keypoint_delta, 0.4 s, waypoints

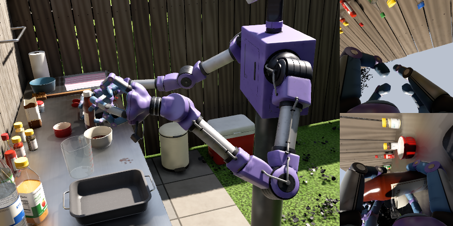R -467 719 1652, -53 24 -81, 69 69 -24, 84, tips 0 -48 176, 56 -5 177, -4 55 177, -51 2 178. L -264 409 1044, -99 -14 9, -12 25 -96, 15, tips 0 0 179, 34 0 132, 0 -34 132, -34 0 132. Camera 810, -2 41 91, 100 6 0

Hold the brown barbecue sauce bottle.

R500501501543542485457456515t500526494i464505490m504462489r536498489 L500500500500499505499501496t500499500i500500500m500500501r500500500
